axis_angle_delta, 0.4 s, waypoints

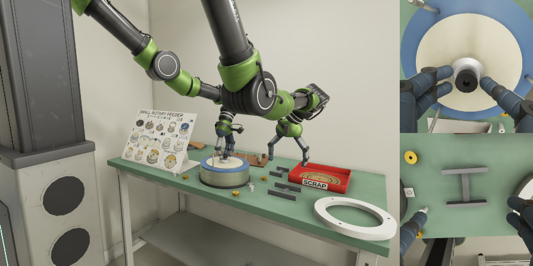R 589 -266 135, 0 -1 -100, 6 -100 1, 100, tips 0 -59 146, 12 58 147, -12 58 147. L 584 -5 110, 6 1 -100, -100 1 -6, 33, tips 0 26 145, 12 -25 147, -12 -25 146. Base. Camera -270 -506 409, 79 58 -20, 59 -80 -1

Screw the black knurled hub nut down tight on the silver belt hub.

right position: 0.0 0.0 0.0; rotation: -1.00 -0.09 -0.02 0.1; gripper: 10.0; thumb: 0.0 -0.1 0.0; index: 0.0 0.0 0.0; middle: 0.0 -0.1 0.0
left position: 0.0 -0.1 0.0; rotation: -0.01 0.00 1.00 59.3; thumb: 0.0 0.0 0.0; index: 0.0 0.0 0.0; middle: 0.0 -0.1 0.0
base: 0.0 0.0 0.0
